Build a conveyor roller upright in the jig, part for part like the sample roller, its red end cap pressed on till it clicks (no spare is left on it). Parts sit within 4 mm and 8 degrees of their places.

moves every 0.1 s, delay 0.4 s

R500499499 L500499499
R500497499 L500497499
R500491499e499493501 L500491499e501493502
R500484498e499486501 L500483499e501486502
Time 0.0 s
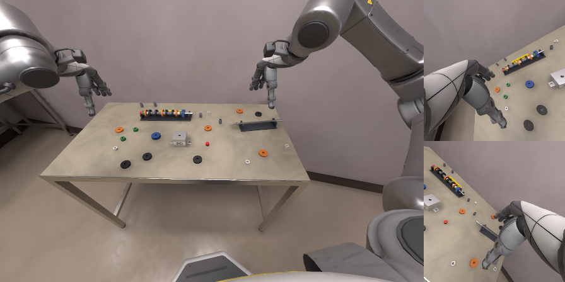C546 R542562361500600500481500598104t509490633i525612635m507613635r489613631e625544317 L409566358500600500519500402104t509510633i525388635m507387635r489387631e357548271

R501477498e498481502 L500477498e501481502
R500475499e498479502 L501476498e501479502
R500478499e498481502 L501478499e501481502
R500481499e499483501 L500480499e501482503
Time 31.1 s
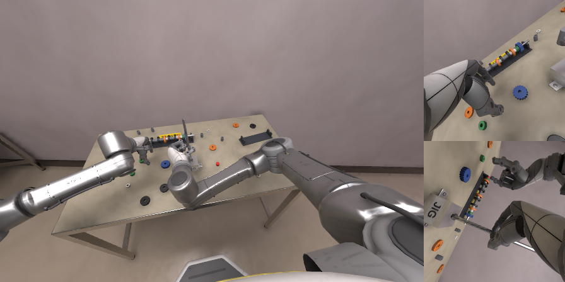C546 R476620358541525587410498543000t518543622i519561623m507549568r489546560e559600330 L429638358508600501512500401036t513485634i516413636m507453581r489456571e366593267

Rt500497500i500503500
Rt499493500i499507500m500499504r500499503
Rt499490500i499509500m500499506r500499506
Ri499506500m500500506
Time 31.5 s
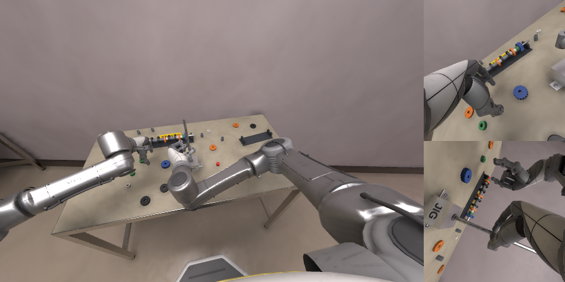C546 R476620358541525587410498543000t518541623i519562624m507549568r489546560e560601329 L429638358508600501512500401036t513485634i516413636m507453581r489456571e367593267

Rm500500507r500499506
Rm500500506r500499505
R501498499t500498500i500501500m500499505r500498505
R500497496t499495500i499504500
R498494491t499492500i499507500
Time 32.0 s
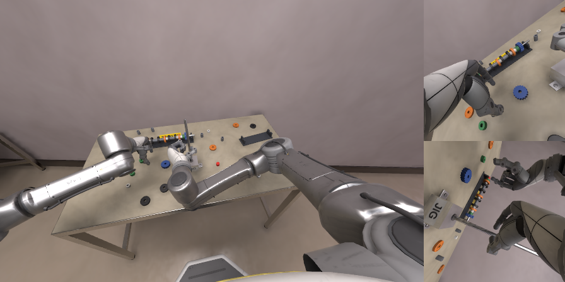C546 R476620358541525587410498543010t517533623i518571624m507548573r489545565e560601329 L429638358508600501512500401036t513485634i516413636m507453581r489456571e367593267

R494489484
R491485478
R490485477
R492487480500500500500i500501500e484506495
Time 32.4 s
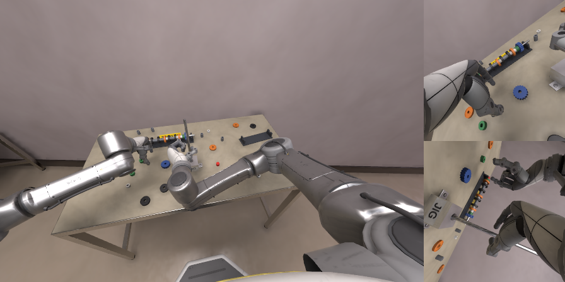C546 R476620357541525588410498543014t516530623i518572624m507547579r489543571e559601329 L429638358508600501512500401036t513485634i516413636m507453581r489456571e367593267

R496492489e492506495
R500497496
hold
hold
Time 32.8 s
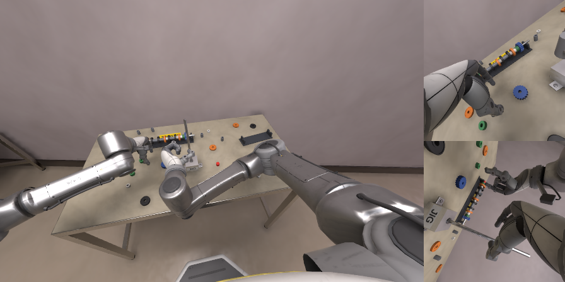C546 R472614349541525588410498543023t515523623i517578624m507547580r489543571e553602328 L429638358508600501512500401036t513485634i516413636m507453581r489456571e367593267

R501499499
Rt499497503i499504504
Rt497489509i498514510
Rt495477511i499526511
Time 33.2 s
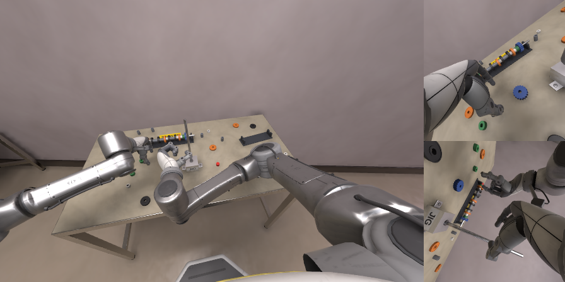C546 R471613346541525588410498543024t515523623i517579624m507547580r489543571e551604327 L429638358508600501512500401036t513485634i516413636m507453581r489456571e367593267

Rt495473507i501526506
Rt496478501i501515501
Ri501507499
hold
hold
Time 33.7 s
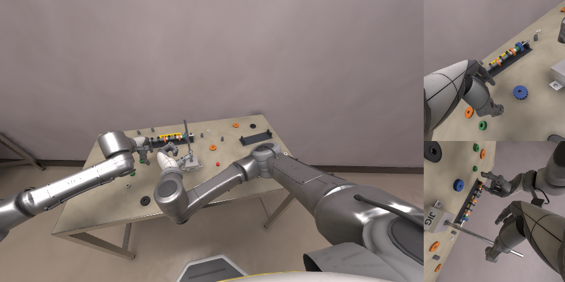C546 R471613346541525588410498543051t511507633i515600635m507547580r489543571e551604327 L429638358508600501512500401036t513485634i516413636m507453581r489456571e367593267

hold
R502488502499501502500t501505501i500499500e501503498
R503475506498502503500t501509501i500495501e501507496
R504462509497502504500t502511501i500492501e497512492
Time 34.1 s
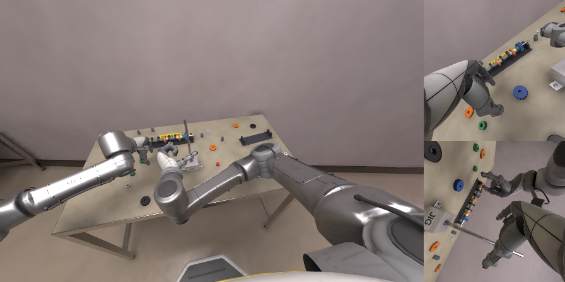C546 R471613346541525588410498543073t509490633i516612634m507547580r489543571e551604327 L429638358508600501512500401036t513485634i516413636m507453581r489456571e367593267

R505452512496503505500t502511500i500490500e492507495 L502499499
R506447513496504506500t502511500i500490500 L506504500
R506446513497504506500t502511500i500490500 L511509502
R506447513497504505500t502511500i500490500 L517515503
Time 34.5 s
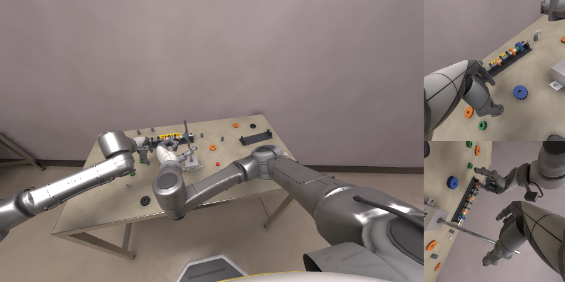C546 R472606348542529586411497545065t510497634i516608635m507547580r489543571e551605326 L429638358508600501512500401036t513485634i516413636m507453581r489456571e367593267

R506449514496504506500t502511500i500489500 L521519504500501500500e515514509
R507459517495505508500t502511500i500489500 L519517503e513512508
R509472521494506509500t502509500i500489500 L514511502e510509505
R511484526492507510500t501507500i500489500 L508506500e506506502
